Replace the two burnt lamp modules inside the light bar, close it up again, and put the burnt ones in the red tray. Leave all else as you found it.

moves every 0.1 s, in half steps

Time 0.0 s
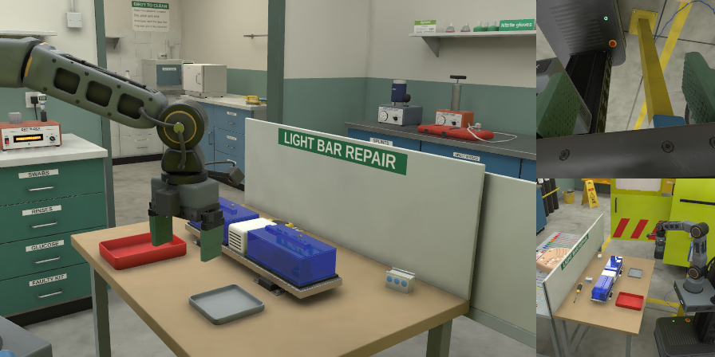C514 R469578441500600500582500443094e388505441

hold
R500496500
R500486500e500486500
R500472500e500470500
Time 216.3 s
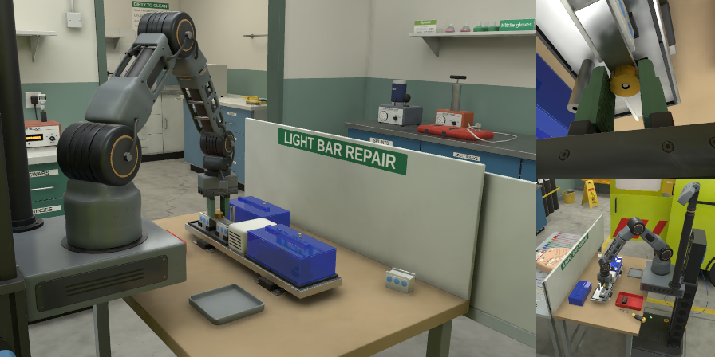C514 R469609586500600500405500468025e446493538

R502500501500608500510
R502500501500570500500
R502500501500522500500
R500502500500458500500
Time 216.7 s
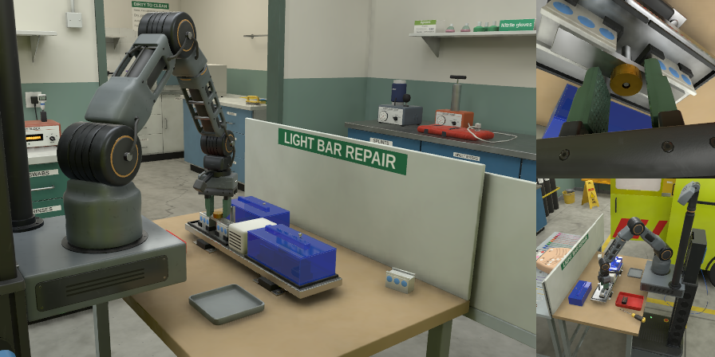C514 R469609586500600500402500519034e447493538

R500500500500408500500
R500500500500386500500
R500500500500382500500
R500500500500382500500
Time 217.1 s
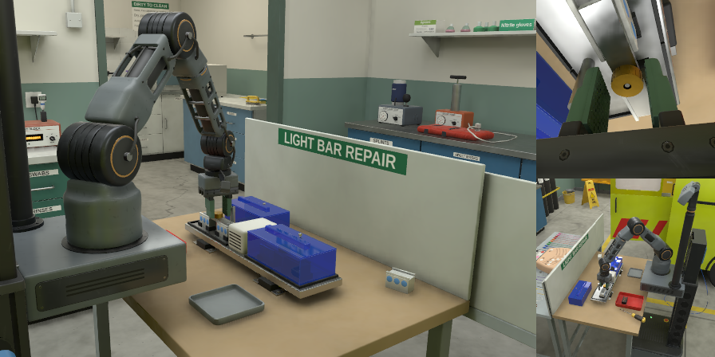C514 R469609586500600500416500446035e447493538

R500500500500380500500
R500500500500380500500
R500500500500382500500
R500500500500382500500
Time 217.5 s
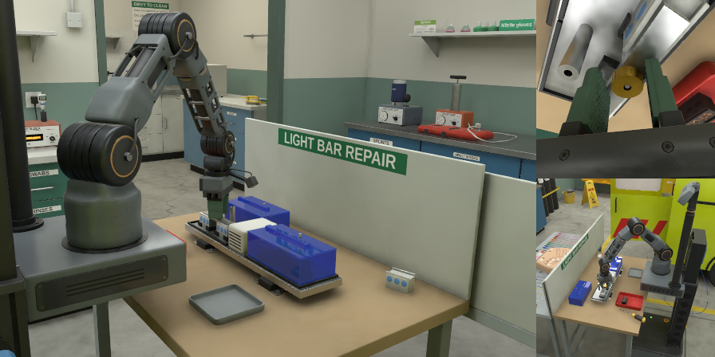C514 R469609586500600500487500401035e447493538

R500500500500382500500
R500500500500382500500
R501500498500382500500
R501498498500382500500
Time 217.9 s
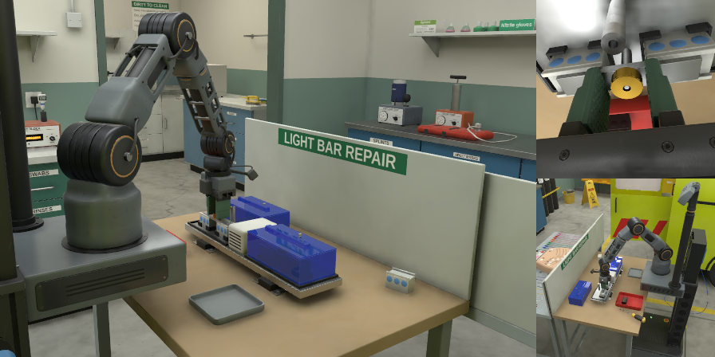C514 R469609586500600500568500426035e447493538

R500498500501382498500
R500500500501382498500
R498500499498380499477
R500500500498380499500
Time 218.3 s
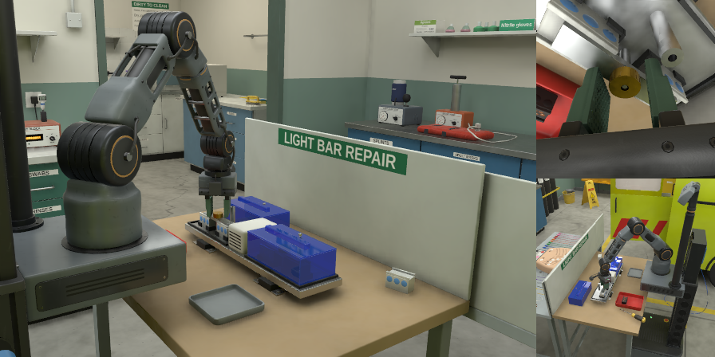C514 R469609586500600500600500505035e446493537

R500500500500390500500
R500500500500430500500
hold
hold
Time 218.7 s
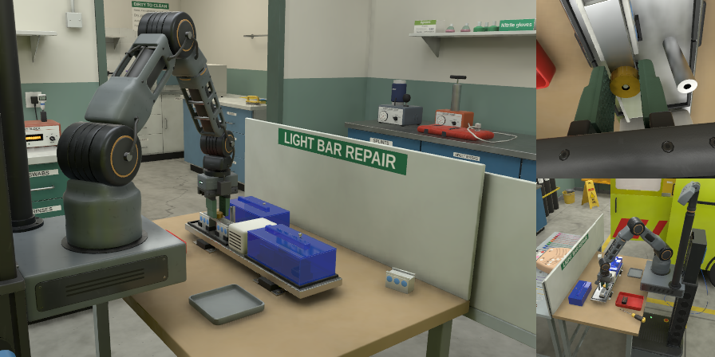C514 R469609586500600500584500555025e446493538

hold
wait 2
R502500501500548500500
R502500501500598500500
R502500501500618500500
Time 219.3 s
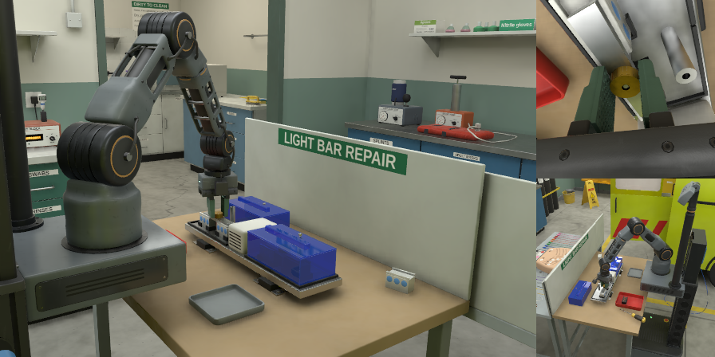C514 R469609586500600500597500524025e446493538

R502500501500616500500
R502500501500600500500
R502500501500578500500
R502500501500566500500
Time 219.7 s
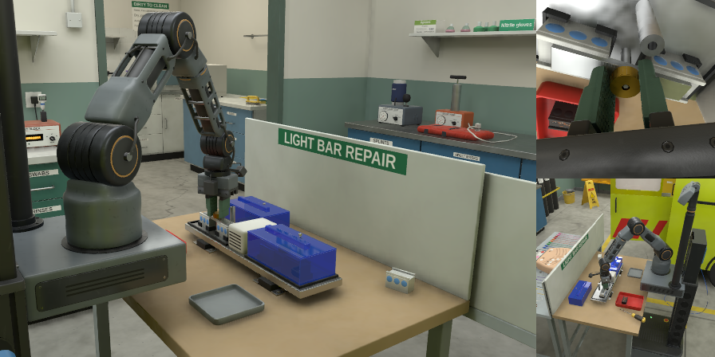C514 R469609586500600500589500454025e446493538

R500500500500564500500
R500500500500564500500
R500500500500564500500
R500500500500564500500
